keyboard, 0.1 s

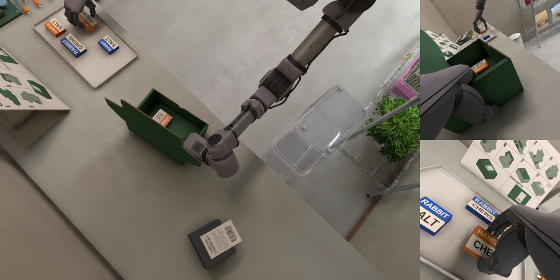R -343 1070 803, 0 100 0, -69 0 -72, 45, tips 15 16 124, 23 75 126, 5 76 125, -13 75 121, -33 71 109. L 91 1094 323, -1 99 16, 79 11 -60, 3, tips 17 -39 122, 21 -58 125, 5 -57 124, -12 -56 121, -30 -57 109. Base. Camera 1961, 13 95 30, 99 -13 0

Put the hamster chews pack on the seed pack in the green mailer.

R> d7 r9 s16 q3 x15 L> x3
